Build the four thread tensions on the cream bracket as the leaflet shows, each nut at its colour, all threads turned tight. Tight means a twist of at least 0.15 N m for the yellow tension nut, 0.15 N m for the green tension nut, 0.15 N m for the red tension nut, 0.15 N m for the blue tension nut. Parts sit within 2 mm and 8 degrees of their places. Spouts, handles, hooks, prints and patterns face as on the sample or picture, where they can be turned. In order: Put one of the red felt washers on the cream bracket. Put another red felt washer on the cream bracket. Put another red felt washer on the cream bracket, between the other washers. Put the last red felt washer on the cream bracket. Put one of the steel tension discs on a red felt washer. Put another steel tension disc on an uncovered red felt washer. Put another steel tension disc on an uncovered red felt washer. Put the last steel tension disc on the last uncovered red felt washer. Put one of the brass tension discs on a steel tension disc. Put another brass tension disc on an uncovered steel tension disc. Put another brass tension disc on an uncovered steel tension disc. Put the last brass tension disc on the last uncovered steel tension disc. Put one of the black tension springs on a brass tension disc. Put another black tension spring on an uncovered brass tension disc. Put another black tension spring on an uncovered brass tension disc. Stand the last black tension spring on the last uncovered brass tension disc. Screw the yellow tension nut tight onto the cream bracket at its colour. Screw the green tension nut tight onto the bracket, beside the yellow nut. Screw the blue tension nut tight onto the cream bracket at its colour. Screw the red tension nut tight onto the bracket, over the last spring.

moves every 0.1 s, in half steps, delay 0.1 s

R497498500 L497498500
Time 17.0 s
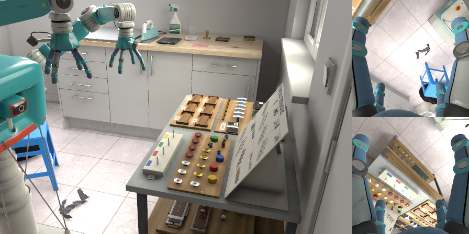C525 R415576486500600500524500597126t500427623i572500623m500572623r428500623e358538444 L448592569501600500477500403126t500573623i573500623m500427623r427500623e402553623

B504500496
B513500485
R503498500 L503498500 B524499469
R504500496 L504500496 B536498455
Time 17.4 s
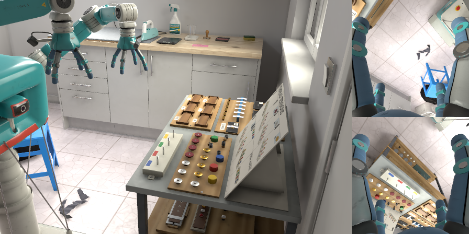C525 R418576481500600499528501596126t500427623i572500623m500572623r428500623e360538441 L454592563501600499473500404126t500573623i573500623m500427623r427500623e411553618

B546497444
L504498496 B553495438
B558494436
R500498497 L500498497 B561492440
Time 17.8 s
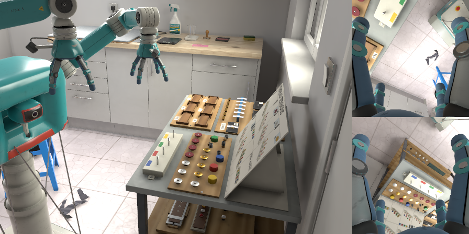C525 R427576454500600500547500588126t500427623i572500623m500572623r428500623e362538427 L480592526501600500453500412126t500573623i573500623m500427623r427500623e448553589

B560490446
B556489455
B549488467
B541486478
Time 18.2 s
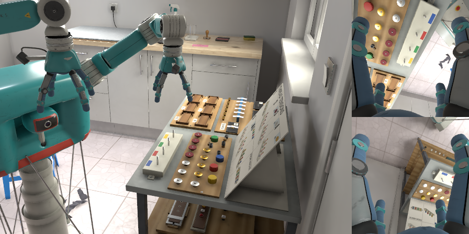C525 R433576426500600500565500576126t500427623i572500623m500572623r428500623e363538414 L500593485500600500436500423126t500573623i573500623m500427623r427500623e481553554

B531485490
R497494506 L496494507 B520484504
R496494507
hold
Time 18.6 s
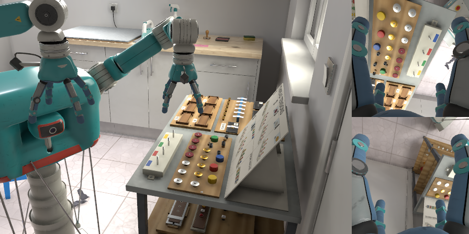C525 R436576418500600500567500574126t500427623i572500623m500572623r428500623e366538409 L505592476500600500433500426126t500573623i573500623m500427623r427500623e489553545

hold
hold
hold
hold
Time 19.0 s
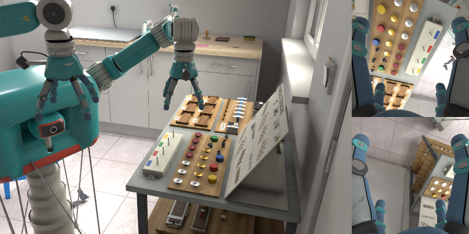C525 R437576419500600500567500575126t500427623i572500623m500572623r428500623e367538409 L505592477500600500434500425126t500573623i573500623m500427623r427500623e489553547

hold
hold
hold
hold
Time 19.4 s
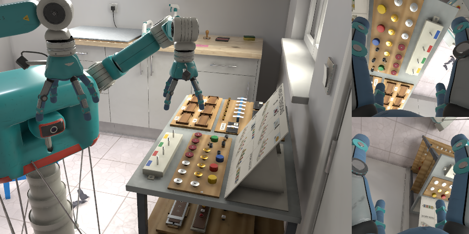C525 R437576419500600500566500575126t500427623i572500623m500572623r428500623e367538409 L505592478500600500434500425126t500573623i573500623m500427623r427500623e489553547

L499506507t500493500i493500500m500507500r507500500 B500500500
L499516516500502500500t500488500i488500500m500512500r512500500
L500530527t500488500i488500500m500512500r512500500
L504542531500502500500t500491500i489500500m500511500r511500500
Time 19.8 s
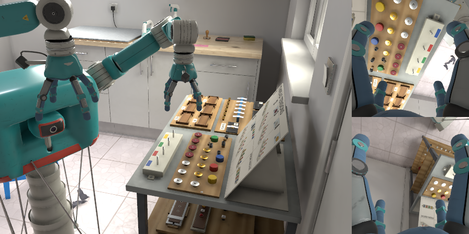C525 R436576420500600500566500575126t500427623i572500623m500572623r428500623e367538409 L505596481501600499434500425111t500562623i562500624m500438624r438500624e490555551

L506552535t500494500i489500500m500511500r511500500
L505552542500502500500t500495500i489500500m500511500r511500500
L504554544500504500500t500495500i489500500m500511500r511500500
L503556541t500494500i489500500m500511500r511500500
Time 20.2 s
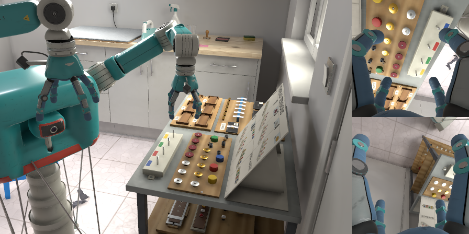C525 R437576419500600500566500575126t500427623i572500623m500572623r428500623e367538409 L507608489501600500432500427091t500555624i550500623m500450623r450500623e492560560

L505556539t500493500i489500500m500511500r511500500
L506554541500502500500t500492500i488500500m500512500r512500500e502518537
L505554539t500491500i488500500m500512500r512500500e500516535
L503554538500502500500t500491500i489500500m500511500r511500500
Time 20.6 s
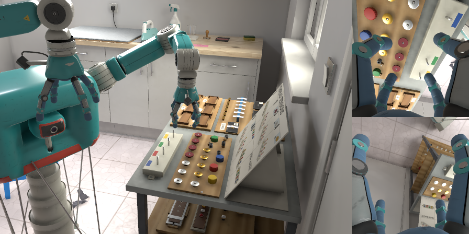C525 R437576419500600500566500575126t500427623i572500623m500572623r428500623e367538409 L508621497501600500431500428070t500546624i537500624m500463624r463500624e493564568

L502556531t500490500i494500500m500506500r506500500
L502556521500502500500t500488500i496500500m500504500r504500500
L502548513500504500500t500497499i494500498m500506498r506500498
L499538507t500489497i482500494m500518494r518500494
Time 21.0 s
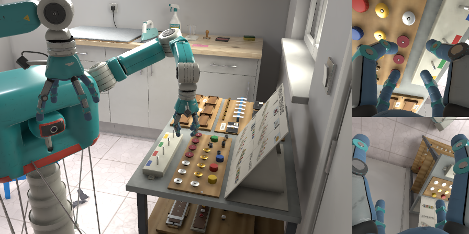C525 R437576419500600500566500575126t500427623i572500623m500572623r428500623e367538408 L509634502500600500430500429051t500534624i530500623m500470623r470500623e494569572

L499526504500502500500t500497499i497500499m500503499r503500499
L499516501t500489498i490500497m500510497r510500497
L499508501t500500502i509500503m500491503r491500503
Lt500501501
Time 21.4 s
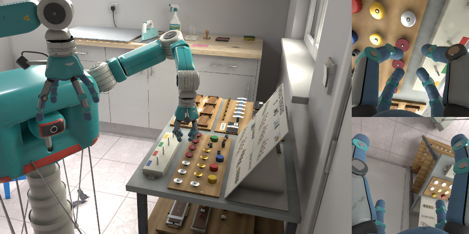C525 R437576419500600500566500575126t500427623i572500623m500572623r428500623e367538409 L509638503500600500429500430034t500527622i521500621m500479621r479500621e495570572

hold
hold
hold
hold
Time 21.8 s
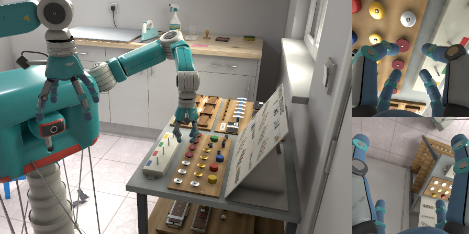C525 R437576419500600500566500575126t500427623i572500623m500572623r428500623e367538409 L509639503500600500429500430046t500530623i529500623m500471623r471500623e495570572

hold
L497494500
hold
hold
